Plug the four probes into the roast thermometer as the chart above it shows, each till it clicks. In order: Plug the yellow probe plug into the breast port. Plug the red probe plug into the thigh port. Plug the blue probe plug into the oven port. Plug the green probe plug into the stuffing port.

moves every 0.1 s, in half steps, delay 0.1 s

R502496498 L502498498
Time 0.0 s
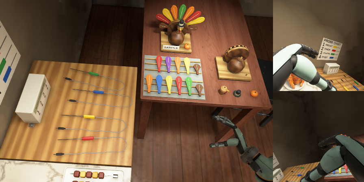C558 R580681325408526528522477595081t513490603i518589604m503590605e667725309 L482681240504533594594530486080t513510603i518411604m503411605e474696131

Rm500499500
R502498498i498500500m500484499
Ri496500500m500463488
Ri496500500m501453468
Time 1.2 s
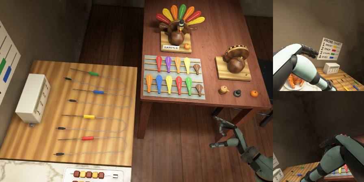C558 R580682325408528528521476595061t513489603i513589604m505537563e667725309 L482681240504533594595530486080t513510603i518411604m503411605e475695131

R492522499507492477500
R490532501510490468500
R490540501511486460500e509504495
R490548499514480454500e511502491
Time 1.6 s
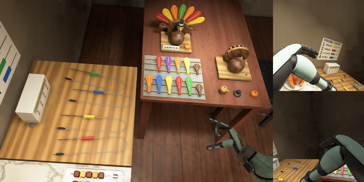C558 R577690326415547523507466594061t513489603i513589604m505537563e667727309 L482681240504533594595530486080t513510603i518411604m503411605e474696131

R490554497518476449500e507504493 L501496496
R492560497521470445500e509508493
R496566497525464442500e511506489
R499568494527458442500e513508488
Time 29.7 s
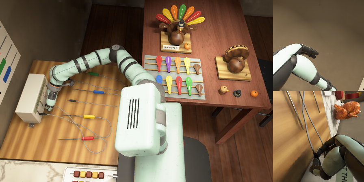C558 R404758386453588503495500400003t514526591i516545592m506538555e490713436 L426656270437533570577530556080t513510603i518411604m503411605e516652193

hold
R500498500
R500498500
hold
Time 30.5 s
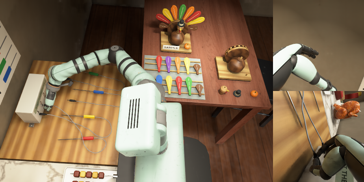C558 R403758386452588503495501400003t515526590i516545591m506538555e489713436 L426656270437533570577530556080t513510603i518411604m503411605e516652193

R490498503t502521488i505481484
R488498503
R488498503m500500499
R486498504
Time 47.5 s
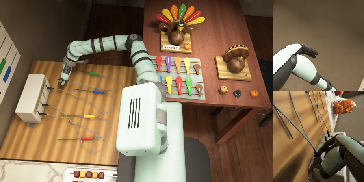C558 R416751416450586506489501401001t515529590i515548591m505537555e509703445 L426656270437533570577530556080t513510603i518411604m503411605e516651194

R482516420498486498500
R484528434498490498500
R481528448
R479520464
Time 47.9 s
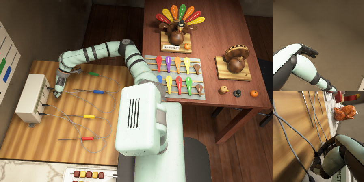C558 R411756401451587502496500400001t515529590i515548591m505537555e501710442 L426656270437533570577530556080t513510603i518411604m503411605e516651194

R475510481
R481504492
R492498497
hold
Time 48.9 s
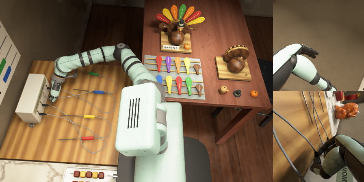C558 R407758399451587502496500400001t515529590i515548591m505537555e497713439 L426656270437533570577530556080t513510603i518411604m503411605e516651193

hold
hold
R498496500
R496496500500498502500
R494498501
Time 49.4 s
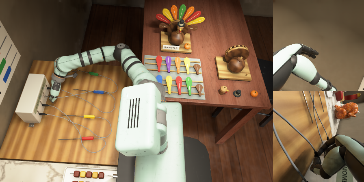C558 R406758399451587502496500400001t515529590i515548591m505537555e496713439 L426656270437533570577530556080t513510603i518411604m503411605e516651193

R492498499
R492496499
R492496501
hold
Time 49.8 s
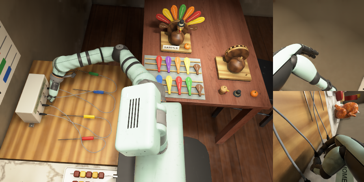C558 R404758399450587501497500400001t515529590i515548591m505537555e495714438 L426656270437533570577530556080t513510603i518411604m503411605e516651193

hold
hold
R498496498t500506498i501494497
R496496499t501509496i502491495
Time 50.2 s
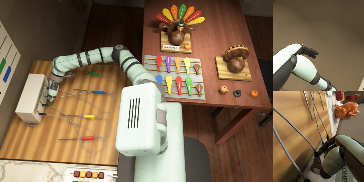C558 R404758399450587501497500400001t515529590i515548591m505537555e494714438 L426656270437533570577530556080t513510603i518411604m503411605e516651193

R494498501t501511495i502489494m500501499
R492500501t501513493i502487492
R490500501t501515492i502486491
R488498501t501518490i500485489m500500499
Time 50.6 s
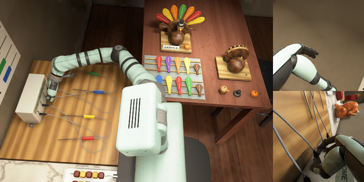C558 R402759400450587501497500400001t515529590i518547591m505538554e493715437 L426656270437533570577530556080t513510603i518411604m503411605e516651194

R488496501t503520488i502483487
R486496502t503521487i504481485
R484496502
R484496504
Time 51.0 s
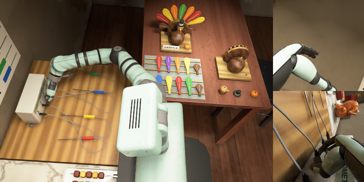C558 R401759400451587501497500400000t517531589i516548591m505538553e491715436 L427656270437533570577530556080t513510603i518411604m503411605e516651194

R482496504t500518489
R484494502
Rt501518489i504481486
R490492503
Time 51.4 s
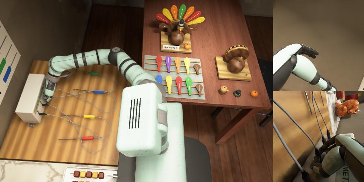C558 R399759400451587501497500400000t517532588i516548591m505538553e490716435 L427656270437533570577530556080t513510603i518411604m503411605e516651194

hold
hold
R498494500t500514492i503484490
R504496500500500500500t500505498i501494497
R504496500t500499500i501500500
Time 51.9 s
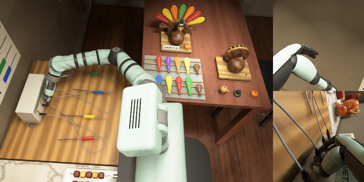C558 R400759400450587502497500400000t517532588i516548591m505538553e491715435 L426656270437533570577530556080t513510603i518411604m503411605e516651194

Rt500499500i500501500
Rt500498500i500501500
Rt500498500i499502500
Rt499494500i499506499m500500501
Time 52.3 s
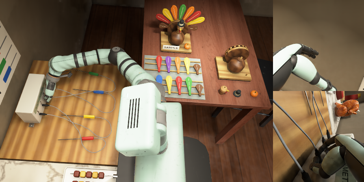C558 R400759400450587501497500400003t517529589i516551592m505538553e491715436 L426656270437533570577530556080t513510603i518411604m503411605e516651193

R504494500t498492501i499507499m500499505
R512480499t498495502i499505500m500500505e505484509
R522462499500500502500m500500505
R538448501501500508500t499499501m500500505
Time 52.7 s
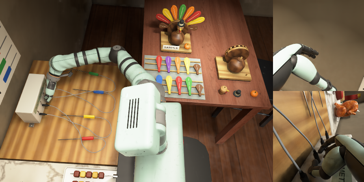C558 R402755400450587502497500400012t515523590i515557591m505537558e493712438 L426656270437533570577530556080t513510603i518411604m503411605e516652193

R555440505500502514500
R573438507500502518500
R584438508500500518500t499500500m500500501
R577446506498500516500m500500501
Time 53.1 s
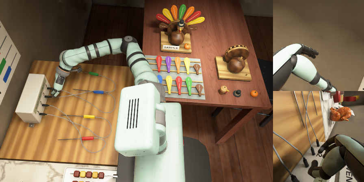C558 R416742401439580503495501400012t515522591i515557592m505537562e510700446 L426656270437533570577530556080t513510603i518411604m503411605e516652193

R565454506498500514500
R551464506499500510500e555428501
R539472503501500506500e535432494
R522484499
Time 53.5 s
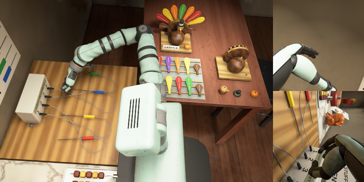C558 R427734403433574504495500400012t514522591i515557592m505537562e523684446 L426656270437533570577530556080t513510603i518411604m503411605e516652193

R508494499
hold
hold
hold
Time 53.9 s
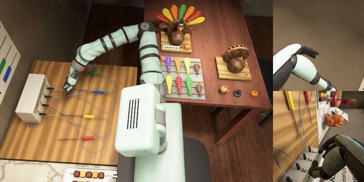C558 R428734403433574504495500400012t514522591i515557592m505537562e524683446 L426656270437533570577530556080t513510603i518411604m503411605e516652193

hold
hold
hold
hold
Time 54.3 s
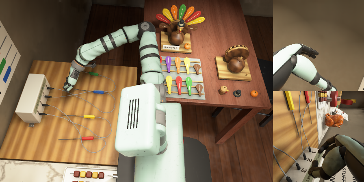C558 R428734403433574504495500400012t514522591i515557592m505537562e524683446 L426656270437533570577530556080t513510603i518411604m503411605e516652193

hold
hold
hold
hold
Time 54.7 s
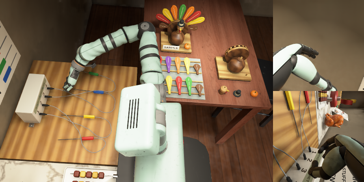C558 R428734403433574504495500400012t514522591i515557592m505537562e524683446 L426656270437533570577530556080t513510603i518411604m503411605e516652193

done
